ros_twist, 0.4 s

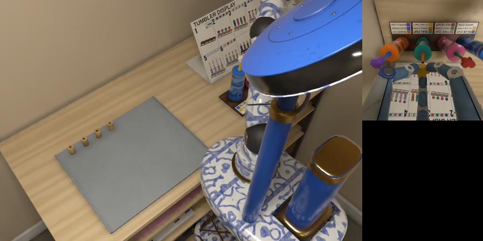R 402 -487 1131, 0 0 -100, 50 86 0, 18, tips 0 -16 145, 15 8 146, -16 10 146. Base. Camera -293 605 2084, 48 -38 -79, -64 -77 -2

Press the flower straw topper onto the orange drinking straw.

twist: {linear: {x: 0.002, y: 0.003, z: -0.072}, angular: {x: 0.00, y: 0.00, z: -0.04}}
gripper: {position: 0.004}
thumb: {thumb_x: 0.000, thumb_y: 0.000, thumb_z: 0.000}
index: {index_x: 0.000, index_y: 0.000, index_z: 0.000}
middle: {middle_x: 0.000, middle_y: 0.000, middle_z: 0.000}
cmd_vel: {linear: {x: 0.000, y: 0.000}, angular: {z: 0.000}}
